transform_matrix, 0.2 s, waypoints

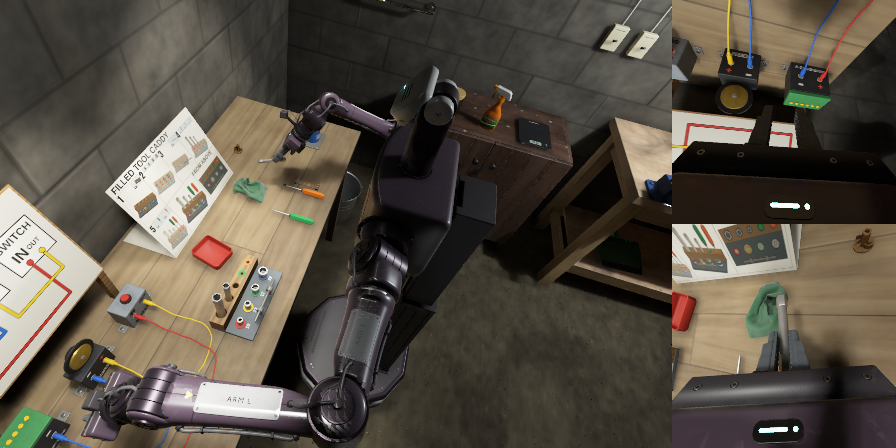R 506 -304 125, 53 34 -77, 17 -94 -29, 12. L 538 612 217, 64 10 -76, -15 99 1, 27. Base. Camera 128 653 1100, 7 -60 -79, -95 -27 13
right matrix: 0.828 0.174 0.533 0.506 -0.021 -0.940 0.341 -0.304 0.560 -0.294 -0.775 0.125; gripper: 0.012
left matrix: -0.754 -0.154 0.639 0.538 -0.114 0.988 0.105 0.612 -0.647 0.006 -0.762 0.217; gripper: 0.027
base: 0.000 0.000 0.000

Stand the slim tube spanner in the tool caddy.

right matrix: 0.875 0.041 0.482 0.501 -0.141 -0.932 0.334 -0.263 0.463 -0.360 -0.810 0.138; gripper: 0.000
left matrix: -0.753 -0.154 0.639 0.538 -0.113 0.988 0.105 0.612 -0.648 0.007 -0.762 0.217
